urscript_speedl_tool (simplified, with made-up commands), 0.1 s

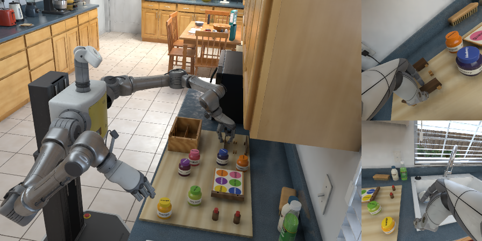R -79 683 854, 31 86 40, 79 0 -61, 31, tips 13 18 134, 17 83 135, 7 47 81, -11 43 72. L 276 850 1490, 0 100 0, -99 0 17, 9, tips 16 -32 134, 17 -68 135, 7 -47 80, -11 -44 71. Base. Camera 907, 3 45 89, 100 -6 0

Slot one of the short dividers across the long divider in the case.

right: speedl(in_tool([0.000, 0.000, 0.000, 0.00, 0.00, 0.00]), a=5)
right: rq_move(178)
right: set_thumb([0.000, 0.000, 0.000])
right: set_index([0.000, 0.000, 0.000])
right: set_middle([0.000, 0.000, 0.000])
right: set_ring([0.000, 0.000, 0.000])
left: speedl(in_tool([0.002, 0.004, -0.006, 0.00, 0.07, -0.07]), a=5)
left: rq_move(232)
left: set_thumb([0.000, 0.000, 0.000])
left: set_index([0.000, 0.000, 0.000])
left: set_middle([0.000, 0.000, 0.000])
left: set_ring([0.000, 0.000, 0.000])
set_base([0.000, 0.000, 0.00])
